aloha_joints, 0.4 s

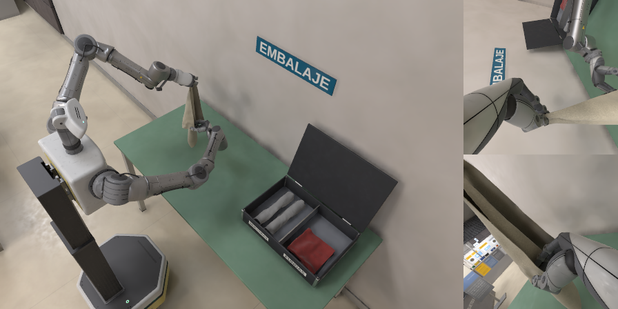R joints 60 21 -47 53 132 -49 0, 727 89 210, -49 84 -23, 87 50 0, 18, tips 16 33 134, 25 67 136, 7 67 135, -11 68 131. L joints 125 56 -123 109 42 -31 36, 758 107 492, 69 33 -64, -43 90 0, 0, tips 17 -42 135, 26 -51 135, 8 -52 135, -11 -52 131. Torso joints 793. Base. Camera -143 -1110 1603, 47 47 -75, 72 -69 2
[2.179, 0.973, -2.138, 1.904, 0.739, -0.549, 0.635, 0.00, 0.017, -0.042, 0.135, 0.026, -0.051, 0.135, 0.008, -0.052, 0.135, -0.011, -0.052, 0.131, 1.053, 0.368, -0.814, 0.919, 2.312, -0.857, 0.001, 0.17, 0.016, 0.033, 0.134, 0.025, 0.067, 0.136, 0.007, 0.067, 0.135, -0.011, 0.068, 0.131, 0.793, 0.000, 0.000, 0.000]

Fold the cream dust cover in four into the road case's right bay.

[2.182, 0.973, -2.139, 1.903, 0.743, -0.548, 0.632, 0.00, 0.021, -0.074, 0.121, 0.020, -0.036, 0.128, 0.006, -0.043, 0.131, -0.011, -0.052, 0.131, 1.058, 0.363, -0.833, 0.899, 2.340, -0.855, -0.026, 0.17, 0.016, 0.034, 0.134, 0.025, 0.067, 0.136, 0.007, 0.067, 0.135, -0.011, 0.068, 0.131, 0.792, 0.000, 0.000, 0.000]
